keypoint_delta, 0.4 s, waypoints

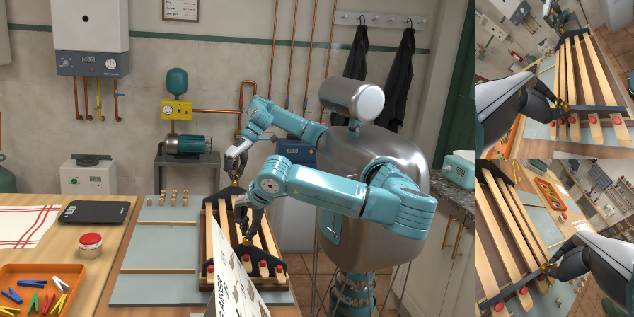R 19 484 1287, 1 100 0, -86 1 -52, 0, tips 14 36 124, 16 58 125, 6 43 71. L 53 484 886, 0 100 0, 55 0 -84, 1, tips 15 -36 124, 16 -59 125, 6 -44 74. Base. Camera 1516, 2 31 95, 100 -6 0

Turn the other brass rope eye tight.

R501500500500500481497500516t501502500i500500499m500500501 L501500502482500502514500498t500499500i500501500m500500500 B500500500
